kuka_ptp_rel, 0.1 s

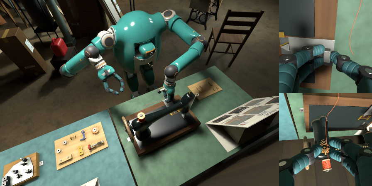R joints 26 73 21 134 79 -87 -51, 428 -312 267, 66 24 -71, -21 97 13, 12, tips 0 -15 145, 12 14 146, -12 14 146. L joints 95 27 -72 81 83 -87 71, 498 -30 87, 7 -3 -100, -100 2 -7, 7, tips 0 15 145, 12 -9 146, -12 -9 147. Torso joints 469. Base. Camera 908 -378 867, -56 21 -80, 43 90 -6

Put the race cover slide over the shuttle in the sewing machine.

R: PTP_REL {A1 -0.06, A2 -0.03, A3 0.06, A4 -0.02, A5 0.01, A6 0.00, A7 -0.05}
R: GRIP(11.7)
L: PTP_REL {A1 -0.38, A2 0.40, A3 0.19, A4 0.51, A5 -0.32, A6 0.74, A7 0.04}
L: GRIP(0.0)
